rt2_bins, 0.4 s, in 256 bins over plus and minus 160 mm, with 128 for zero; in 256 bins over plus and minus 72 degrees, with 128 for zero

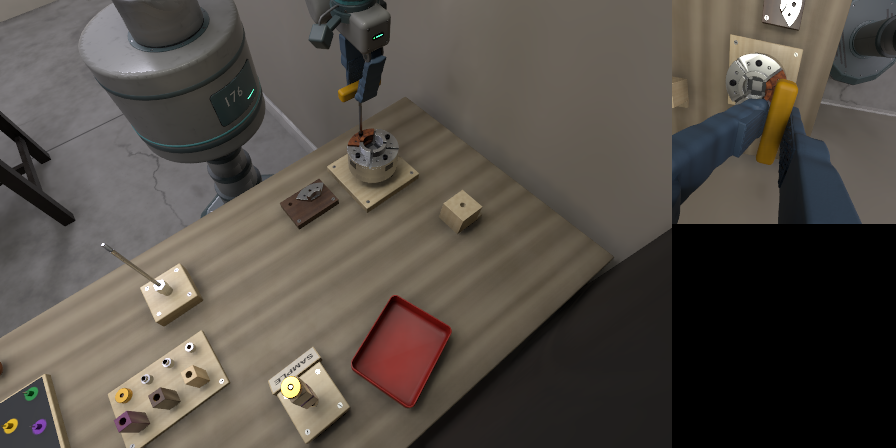R 484 -13 200, 1 1 -100, -85 53 0, 16. Base. Camera 721 -476 621, -29 42 -86, 88 47 -7

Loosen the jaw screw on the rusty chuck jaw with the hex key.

0 127 125 128 128 128 189 254 128 128 128
